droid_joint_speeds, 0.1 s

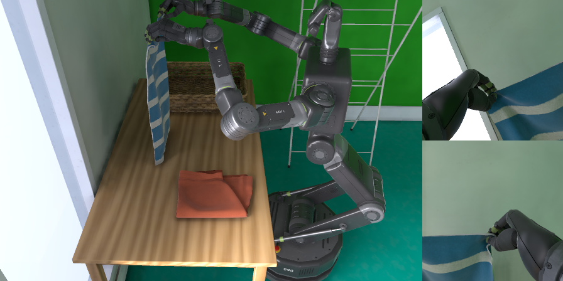R joints 106 20 -71 77 34 -44 89, 679 19 580, 62 62 -47, 71 -21 67, 0, tips 16 38 125, 22 50 126, 2 46 124, -13 47 122, -27 49 110. L joints 105 47 -64 101 28 -68 66, 623 239 580, 82 -3 -57, -57 -19 -80, 0, tips 15 -47 120, 20 -62 126, 4 -59 126, -12 -52 122, -28 -54 109. Torso joints 268. Base. Camera 99 1342 1080, 21 -75 -62, -96 -27 0

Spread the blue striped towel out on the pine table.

[0.02, -0.32, 0.03, -0.55, -0.19, 0.18, 0.00, 1.00, 0.000, 0.000, 0.000, 0.000, 0.000, 0.000, 0.000, 0.000, 0.000, 0.000, 0.000, 0.000, 0.000, 0.000, 0.000, -0.07, -0.13, 0.04, -0.34, -0.25, 0.29, -0.01, 1.00, 0.000, 0.000, 0.000, 0.000, 0.000, 0.000, 0.000, 0.000, 0.000, 0.000, 0.000, 0.000, 0.000, 0.000, 0.000, 0.000, 0.000, 0.000, 0.00]
